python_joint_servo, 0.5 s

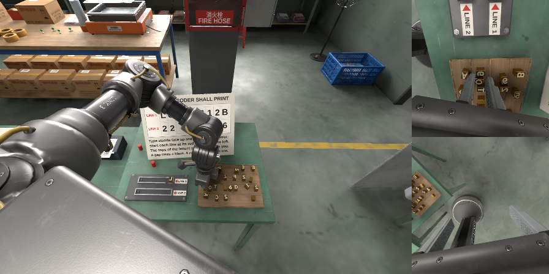R joints -35 145 34 124 -53 27 165, 441 -319 395, 0 0 -100, 0 -100 0, 110. L joints 79 26 -118 109 -62 -20 93, 413 193 59, 0 0 -100, 98 21 0, 22. Torso joints 911. Base. Head 28 50. Camera 119 34 743, 57 30 -77, 47 -88 0
right.servo_j([-0.602, 2.528, 0.594, 2.157, -0.919, 0.464, 2.886])
right.gripper.move(0.110)
left.servo_j([1.378, 0.448, -2.061, 1.904, -1.075, -0.347, 1.624])
left.gripper.move(0.022)
torso.move(0.911)
base.move(0.000, 0.000, 0.000)
head.move(0.487, 0.871)

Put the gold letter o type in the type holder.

right.servo_j([-0.603, 2.527, 0.593, 2.157, -0.918, 0.465, 2.884])
left.servo_j([1.353, 0.393, -2.054, 1.846, -1.071, -0.344, 1.600])
head.move(0.485, 0.871)
